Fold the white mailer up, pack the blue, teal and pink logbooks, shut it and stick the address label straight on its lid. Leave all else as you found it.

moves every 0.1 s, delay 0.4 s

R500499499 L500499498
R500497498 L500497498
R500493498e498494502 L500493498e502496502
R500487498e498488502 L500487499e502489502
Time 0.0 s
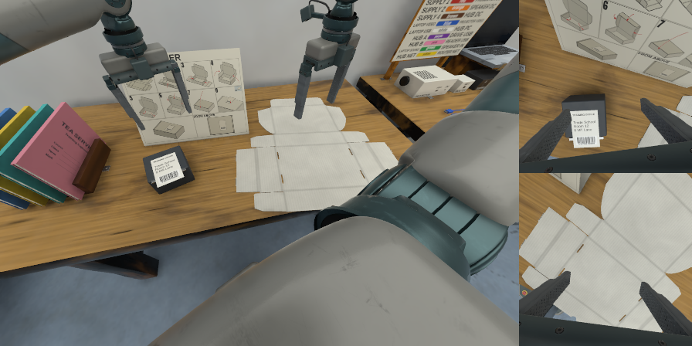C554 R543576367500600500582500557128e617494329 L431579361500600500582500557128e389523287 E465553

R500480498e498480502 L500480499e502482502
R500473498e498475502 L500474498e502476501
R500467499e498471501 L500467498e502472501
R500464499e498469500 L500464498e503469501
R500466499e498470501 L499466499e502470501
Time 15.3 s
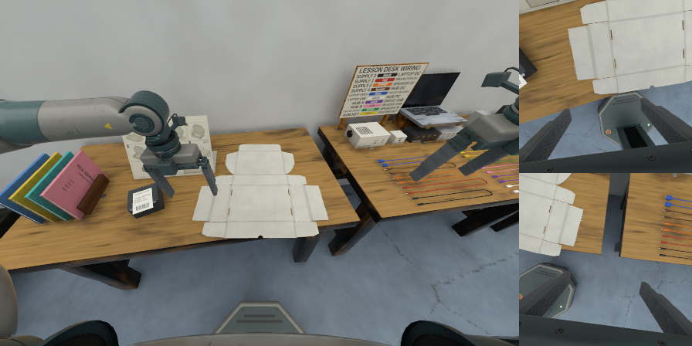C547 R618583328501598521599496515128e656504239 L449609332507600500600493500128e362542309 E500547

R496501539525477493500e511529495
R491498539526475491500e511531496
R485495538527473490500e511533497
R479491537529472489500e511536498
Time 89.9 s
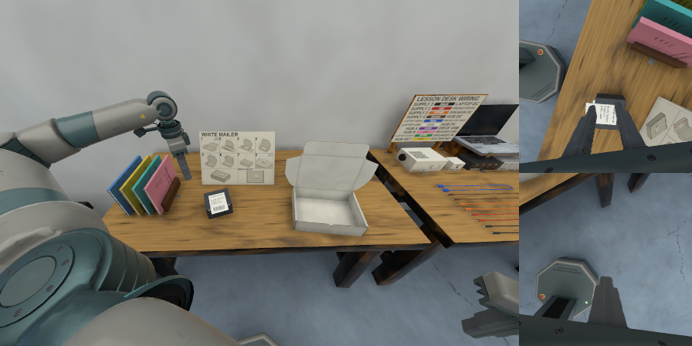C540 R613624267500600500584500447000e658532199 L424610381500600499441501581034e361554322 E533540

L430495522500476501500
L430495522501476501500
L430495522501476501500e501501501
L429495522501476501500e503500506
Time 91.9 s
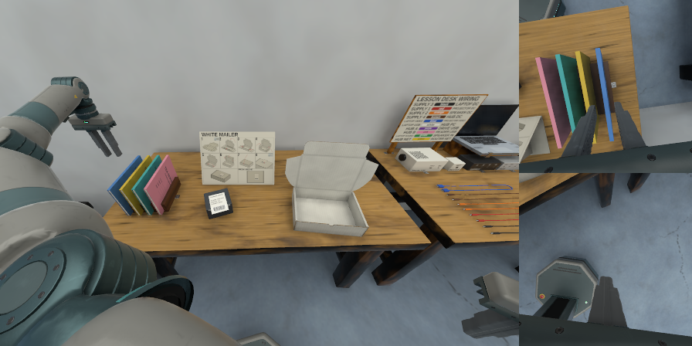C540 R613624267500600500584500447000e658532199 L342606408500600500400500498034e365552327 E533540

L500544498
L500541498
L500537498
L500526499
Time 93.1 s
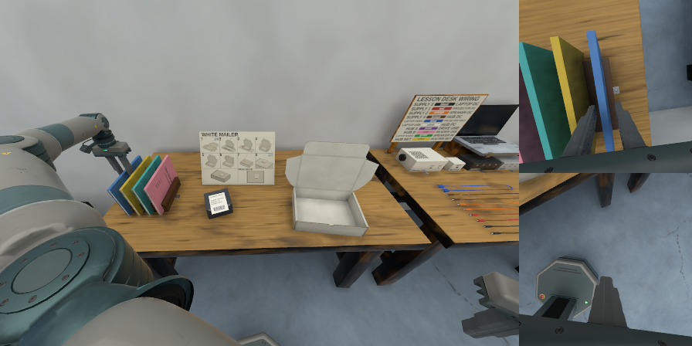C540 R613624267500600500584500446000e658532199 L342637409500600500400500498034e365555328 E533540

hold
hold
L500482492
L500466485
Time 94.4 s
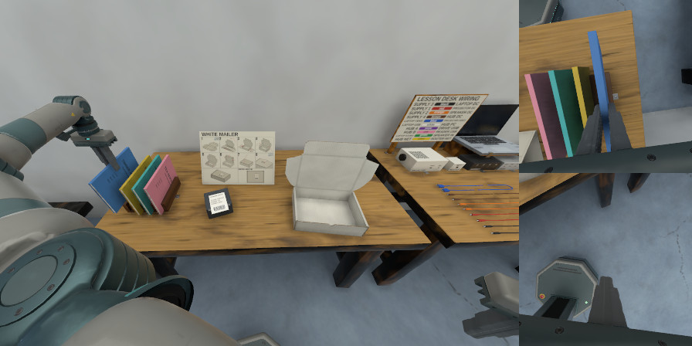C540 R613624267500600500584500446000e658532199 L343611393499600500400499498012e355556310 E533540

L529459467500508500500e492472472
Re500501501 L546472479500515500500e496469482
L561484489499519499500e500466490
L570493496499522499500e503466498
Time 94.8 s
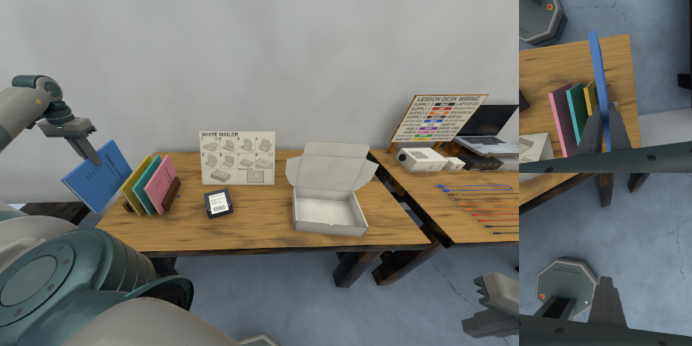C540 R613624267500600500584500446000e658532199 L344596381500600500400500498012e350552298 E533540

L576496499499524499500e506466506
L577497499500524499500e507478514
L577498499500524499500
L577498499500524499500
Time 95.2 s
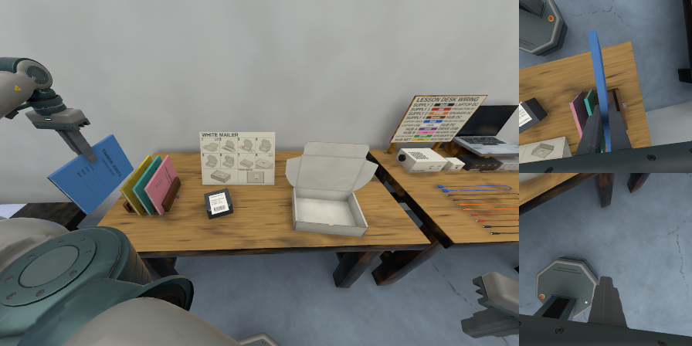C540 R613624267500600500584499446000e658532199 L357588375499600500401499513012e349542293 E533540

L578499500499524499500
L577499500499524499500
L578499500499524499500
L577498499500524499500
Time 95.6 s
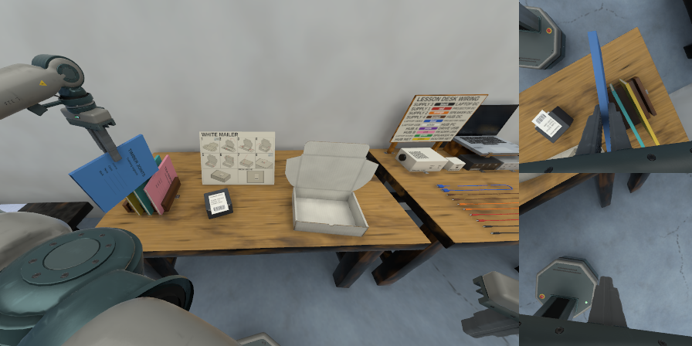C540 R613624267500600500584499446000e658532199 L380587375499600501407499538012e351537298 E533540

L577499499500524499500
L576500500500524499500
L575502500500524499500
L575503501501522500500
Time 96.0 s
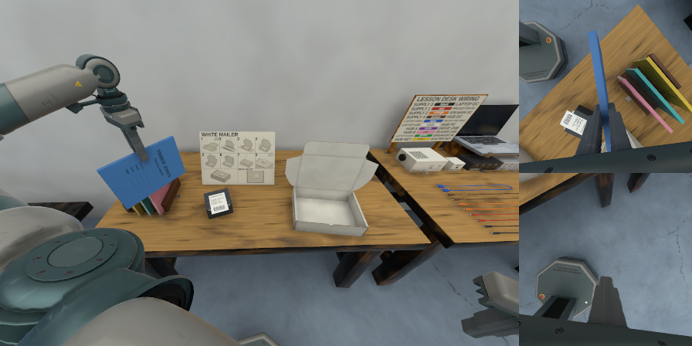C540 R613624267500600500584499447000e658532199 L404588375499600500420499561012e356542311 E533540

L575505502503520500500e546528559
L575506502504518500500e550524556
L575508502505517500500e551518551
L574509502505516501500e553509548
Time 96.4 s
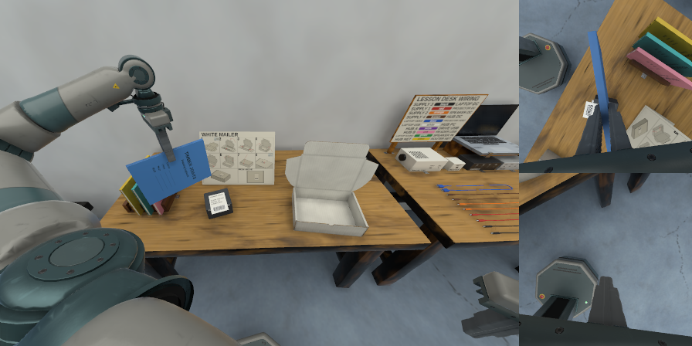C540 R613624267500600500584499446000e658532199 L428588376499600500439500579012e366551330 E533540

L574510503505516501500e553500544
L574511503505516501500e553494540
L574511504506516500500e555491537
L574511503506515500500e556489534
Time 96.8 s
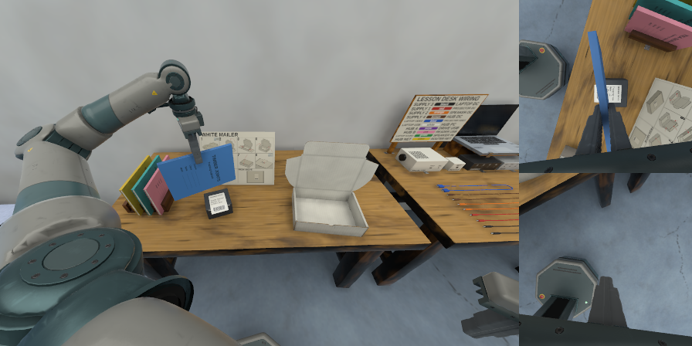C540 R613624267500600500584499447000e658532199 L452592377499600504456496590012e382557346 E533540

L573512503506515501500e558490532
L573512504506515501500e562494530
L574512504506516501500e565499527
L574512504506516501500
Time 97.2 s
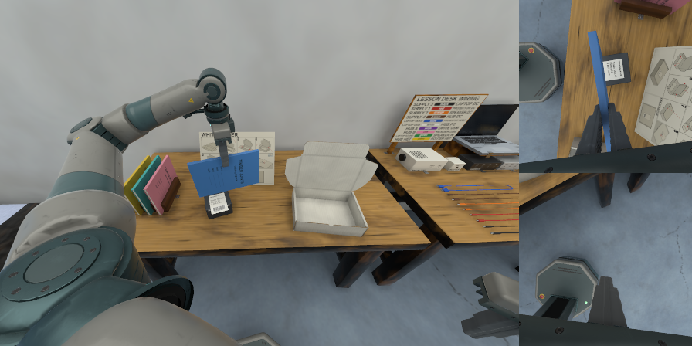C540 R613624267500600500584499446000e658532199 L475596378499599510472490596012e399555358 E533540

L574512503506516500500
L574512502506515500500
L574513501506515500500
L573513499506512500500
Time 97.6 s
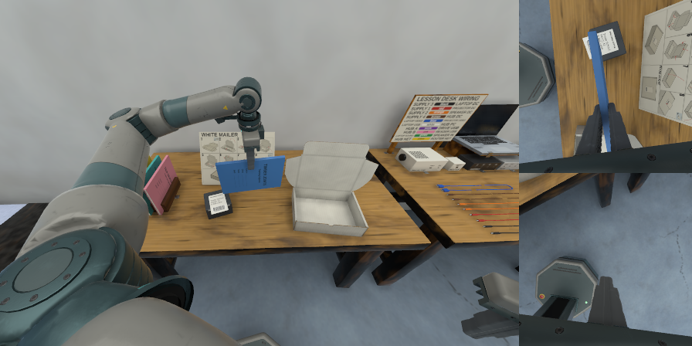C540 R613624267500600500584500446000e658532199 L498600380499599516489484598012e419554367 E533540

L573513497507508500500
L573513494508504499500
L573513491509502499500
L572513489509501498500
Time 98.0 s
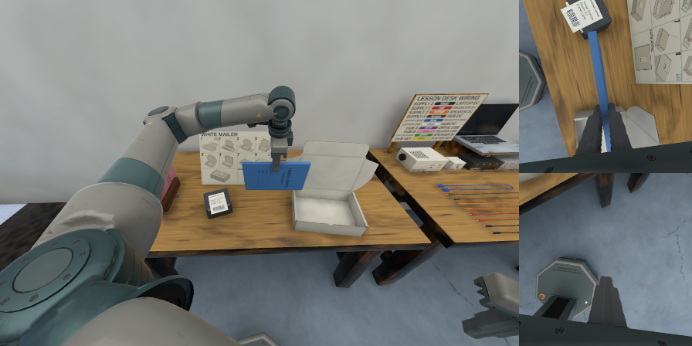C540 R613624267500600500584500447000e657532199 L521605381501597522506477597012e440556371 E533540

L568512489509500498500
L549508491
L528503495504500499500
hold
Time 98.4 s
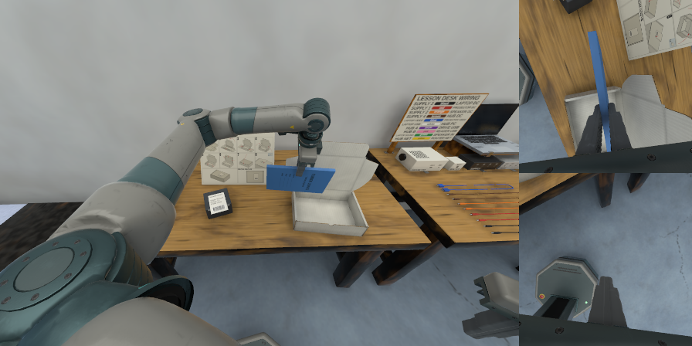C540 R613624267500600500584500447000e657532198 L547610379503595532511468594012e462558371 E533540

hold
hold
hold
hold
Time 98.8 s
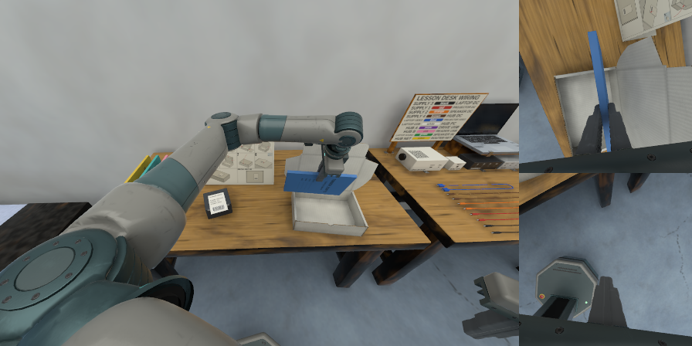C540 R612624267500600500584500446000e657532199 L560612377503593537511463592012e474559370 E533540

hold
L498498500
hold
hold
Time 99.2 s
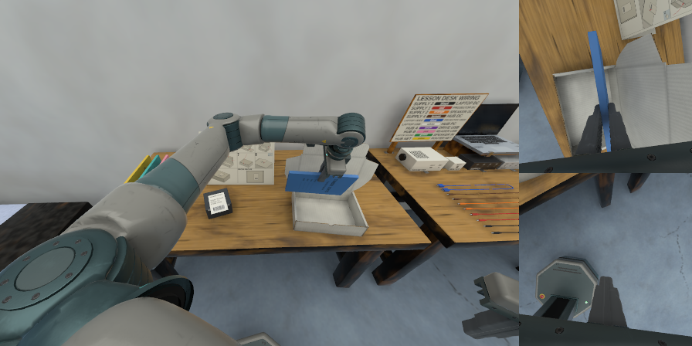C540 R613624267500600500584500447000e657532198 L560612377504593537511463592012e475559369 E533540

L510506495509500498500
L523514489517500498500
L534521484523501497500
L538523482524501497500e549507484
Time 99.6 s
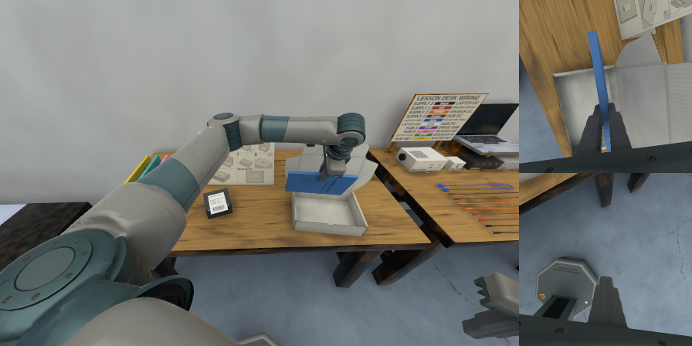C540 R613624267500600500584500446000e657532198 L560612377504593537510463592012e475559369 E533540

L534528483524501497500e551497482
L527533485523501497500e549493481
L517541490520501497500e544496481
L508547494518500498500e536508482
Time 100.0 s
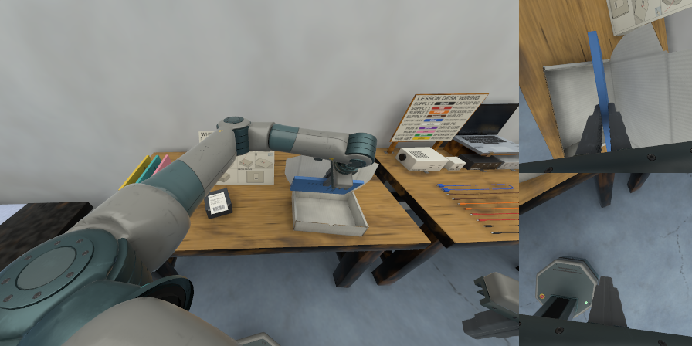C540 R613624267500600500584500446000e657532199 L569618374506583555509445583012e485562366 E533540

L502552497516500498500e532516482
L499552498516500498500e532521480
L499547498515500498500e529524480
L499541499514500498500e524528481
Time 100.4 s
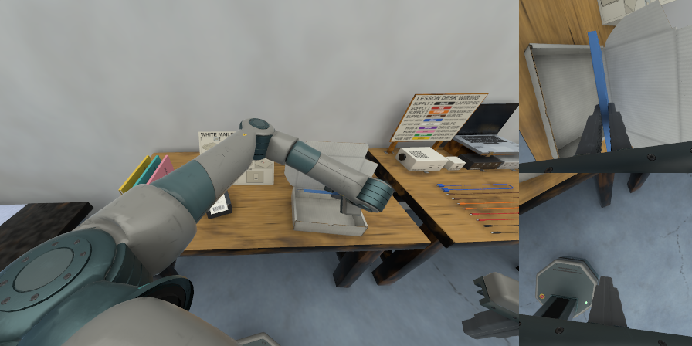C540 R612624267500600500584500446000e657532199 L576631371508568573508427568012e499561361 E533540

L498537499513500499500e519531482
L498532500511501499500e515530484
L498524502501501500500
L499515505489500501510
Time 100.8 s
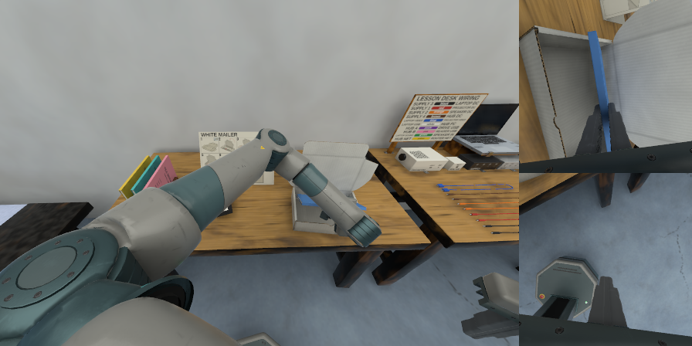C540 R612624267500600500584500446000e657532199 L576649370509554584506416553012e508568355 E533540

L499508506480500502500
L499508506475500502513
L499505506474500502500
L499505504473500502514
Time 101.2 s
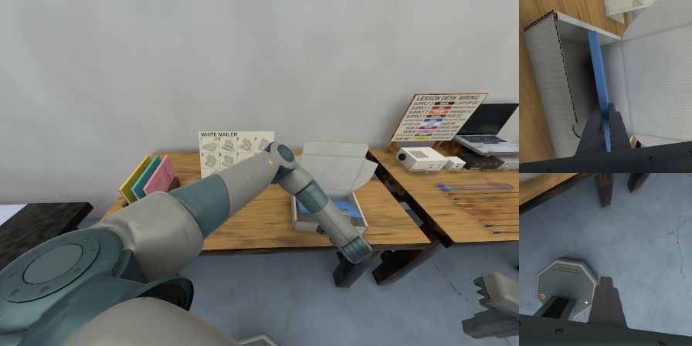C540 R612624267500600500584500447000e657532199 L576656371510551585506414551022e510574353 E533540

L499505503473500503500
L500507502473500503515
L500508502473500502500
L500510502473500502515
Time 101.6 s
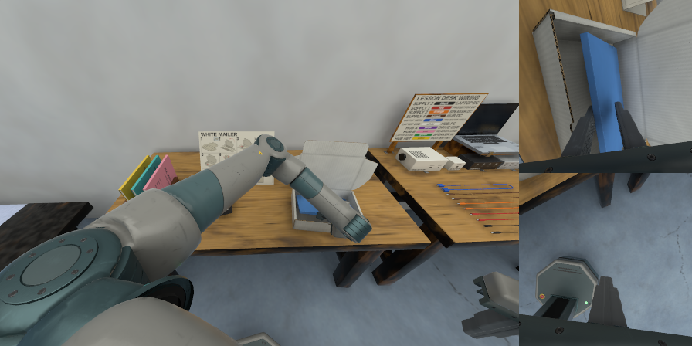C540 R612624267500600500584500447000e657532199 L576659373507573568508431572049e502570358 E533540

L499510503473500502500
L499512502474500502515
L499513503474500502500
L500515502475500502514
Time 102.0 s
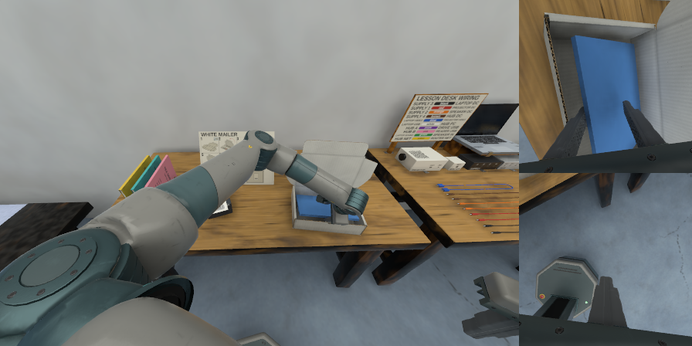C540 R612624267500600500584500447000e657532199 L577661374504589544510455589080e496569361 E533540

L500514503481500501500
L500513504487500500513
hold
L498504501497500500506
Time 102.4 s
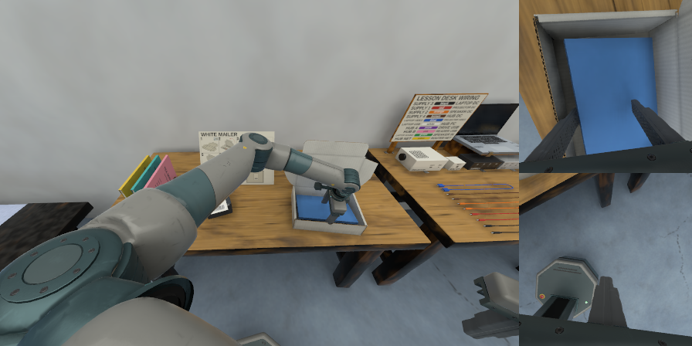C540 R613624267500600500584500447000e657532199 L577667375500599513511487598109e495573361 E533540

hold
hold
hold
hold
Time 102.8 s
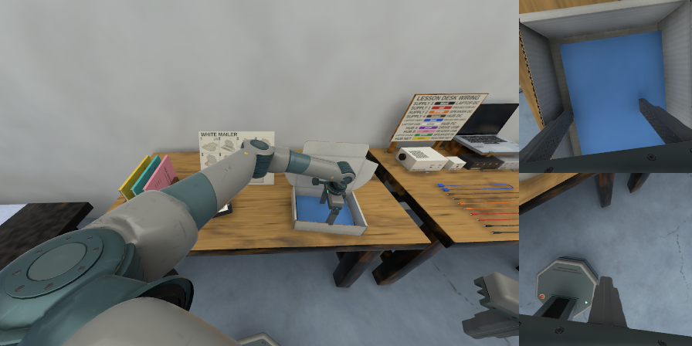C540 R612624267500600500584500447000e657532199 L577669376500600505511495599128e496577360 E533540

L499477500499500500500
L498454499498500500500
L497435500497500500500
L492430499496500500500
L482435501497497500500
L471442503497494500460
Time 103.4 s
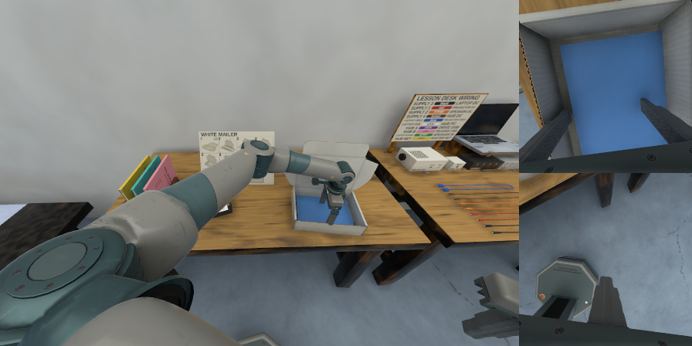C540 R612624267500600500584500446000e657532199 L577667376500600504511496599128e495574361 E533540

L457451506498491501460
L445458508499489501460
L438462509499487500460e441476516
L434465509499486500460e438478514
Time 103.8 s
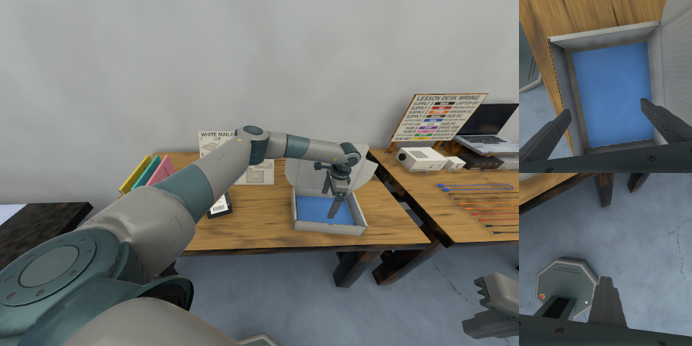C540 R612624267500600500584500447000e657532199 L573644376500600501509499600123e489563365 E533540

L432466509499486500481e438479510
L432467509499486501500
L431468509500486501500
L431469509500486501500
